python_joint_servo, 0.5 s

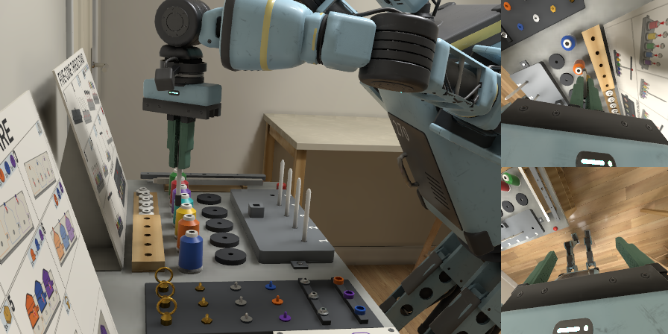R joints 160 34 -90 100 -52 105 -109, 406 -148 336, 0 0 -100, 0 -100 0, 110. L joints 141 45 -110 68 -74 93 -97, 606 384 153, 0 0 -100, 88 -47 0, 6. Torso joints 382. Base. Camera 573 1288 383, -8 -96 -25, -100 7 7
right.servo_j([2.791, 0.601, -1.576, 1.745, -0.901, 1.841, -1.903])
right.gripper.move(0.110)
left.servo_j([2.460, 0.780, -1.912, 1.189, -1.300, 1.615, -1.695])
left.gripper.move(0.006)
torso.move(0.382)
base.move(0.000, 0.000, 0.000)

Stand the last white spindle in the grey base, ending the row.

left.servo_j([2.530, 0.817, -1.909, 1.630, -1.260, 1.564, -1.304])
left.gripper.move(0.000)
